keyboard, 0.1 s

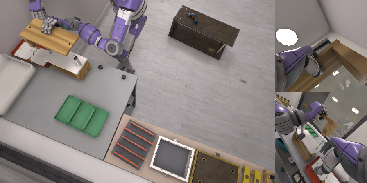R -573 730 760, 2 98 -20, 8 -21 -98, 55, tips 15 12 124, 21 82 125, 4 82 126, -13 82 121. L -464 620 560, -39 -1 -92, 1 100 -2, 7, tips 15 -35 124, 21 -58 125, 2 -56 125, -12 -55 122. Base. Camera 1721, 3 94 35, 100 -3 0

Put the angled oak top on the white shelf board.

L> x7 B 2 -4 -0.3
